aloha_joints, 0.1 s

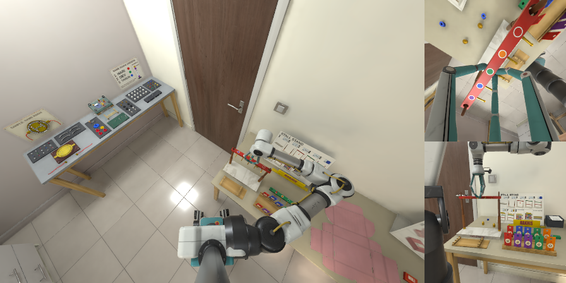R joints 83 69 -83 130 89 -91 -86, 449 -289 277, 0 2 -100, -83 55 2, 16, tips 0 -28 199, 2 5 199, -10 4 197. Torso joints 469. Base. Camera 46 -12 1200, 53 -1 -85, -3 -100 -1
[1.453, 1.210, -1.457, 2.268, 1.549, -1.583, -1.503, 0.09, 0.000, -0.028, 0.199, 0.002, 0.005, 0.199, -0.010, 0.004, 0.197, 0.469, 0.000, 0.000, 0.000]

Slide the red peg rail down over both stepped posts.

[1.447, 1.204, -1.460, 2.258, 1.551, -1.582, -1.515, 0.01, 0.001, -0.004, 0.192, -0.013, -0.019, 0.187, 0.001, -0.005, 0.192, 0.469, 0.000, 0.000, 0.000]
